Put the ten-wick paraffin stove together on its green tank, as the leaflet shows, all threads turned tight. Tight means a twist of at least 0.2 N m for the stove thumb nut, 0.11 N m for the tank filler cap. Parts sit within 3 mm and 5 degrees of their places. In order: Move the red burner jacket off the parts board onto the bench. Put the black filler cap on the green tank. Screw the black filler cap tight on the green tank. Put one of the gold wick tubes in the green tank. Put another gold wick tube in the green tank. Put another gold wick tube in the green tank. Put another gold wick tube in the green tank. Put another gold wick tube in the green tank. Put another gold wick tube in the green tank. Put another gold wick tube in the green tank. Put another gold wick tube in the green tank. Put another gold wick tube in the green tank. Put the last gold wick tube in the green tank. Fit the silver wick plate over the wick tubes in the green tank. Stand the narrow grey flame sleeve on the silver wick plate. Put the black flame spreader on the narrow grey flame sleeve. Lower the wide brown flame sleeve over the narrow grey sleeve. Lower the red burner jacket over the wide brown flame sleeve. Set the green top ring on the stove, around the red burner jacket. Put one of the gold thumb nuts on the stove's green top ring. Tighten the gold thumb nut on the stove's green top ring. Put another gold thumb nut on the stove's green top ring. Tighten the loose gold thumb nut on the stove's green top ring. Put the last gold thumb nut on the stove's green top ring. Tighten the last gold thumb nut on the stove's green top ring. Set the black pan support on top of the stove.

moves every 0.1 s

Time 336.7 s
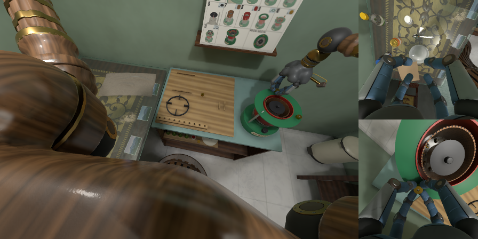C565 R646642363500600499405500531019t500481678i520499678m500519678r481500678e661535266 L327587292499600500569500572050t500535679i535500678m500466679r465500679e403523361

R500499498499548500500
R500499499500549500500e495492506
R499499498500549500500e494490507
R499499498500549500500e494491507
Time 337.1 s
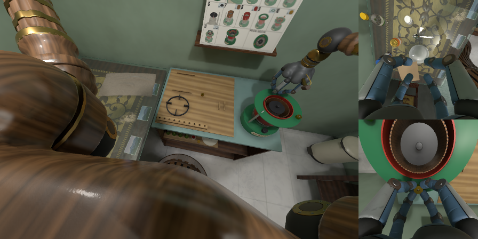C565 R647642363499600499451500587019t500481678i520499678m500519678r481500678e659530268 L327587292499600500569500572050t500535679i535500678m500466679r465500679e403523361

R500499499500549501500e494492507
R499499499500549501500e493490508
R499499499500549500500t501515491i479500488m500480489
R499499499499549500500e492490507
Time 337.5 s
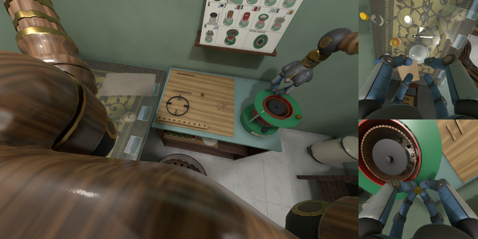C565 R647642363499600499515501599019t500481678i520500678m500519678r481500678e656525270 L327587292499600500569500572050t500535679i535500678m500466679r465500679e403523361

R499499499499549500500e490489509
R500499499500549500500e490488509
R500499499500548500500
R500499499500548500500e489488509
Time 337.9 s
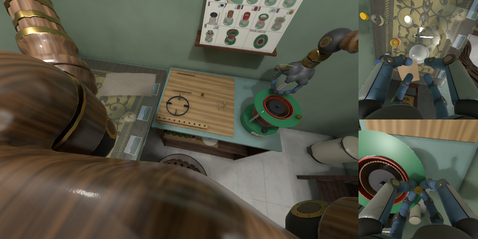C565 R647642363499600500584501554019t500481678i519500678m500519678r481500678e652519272 L328587292499600500569500572050t500535679i535500678m500466679r465500679e403523361

R500499499500549500500
R499499499500551500500e487488511
R500499499500551500500
R500500499500551500500e485488513
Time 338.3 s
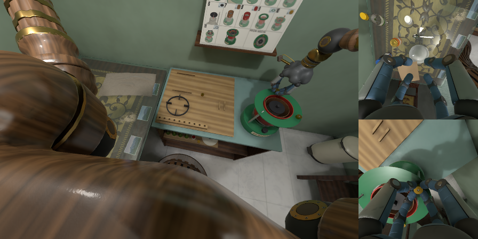C565 R647642363499600500598501481019t500481678i519500678m500519678r481500678e647513276 L328587292499600500569500572050t500535679i535500678m500466679r465500679e403523361

R500499499500552500500
R500500499499552500500e484490514
R500500499499548500500
R500499499500529500500
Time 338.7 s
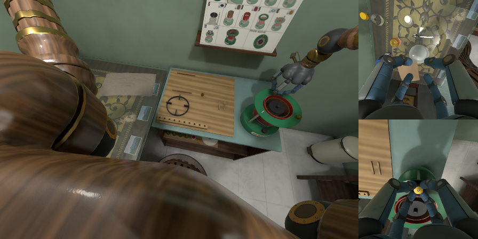C565 R647642363499600500556500417019t500481678i520500678m500520678r481500678e640507281 L328587292499600500569500572050t500535679i535500678m500466679r465500679e404523361

hold
hold
hold
R500496499500500500500t501510494i485500492m500485492r515499492
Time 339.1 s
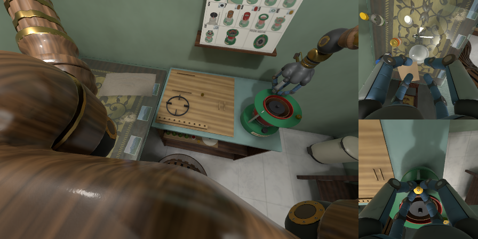C565 R646642363499600500550500413019t500481678i520500678m500520678r481500678e639507281 L328587292499600500569500572050t500535679i535500678m500466679r465500679e403523361

R500493499500496500500t500503499i495500498m500495498r504500498e506504496
R499494499501477500500t500499500i501500500m500501500r499500500e524520484
R499494498501457500500t500499500r499500500e541539473
R501496498501447501500t500498500i501499499m501500499r498500500e546555471
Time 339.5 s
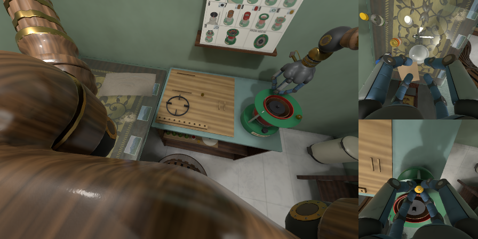C565 R646640363499600500576500435023t500480678i523501680m499523680r480500679e649514274 L328587292499600500569500572050t500535679i535500678m500466679r465500679e403522361

R502499499501446501500t500497500i500499499m501500499r497500500e542564474
R502501499501447500500t500497500i502500500m501502499r497500500e534569480
R501501499500448500500i502500500e526571483
R501501499500450500500e518570488
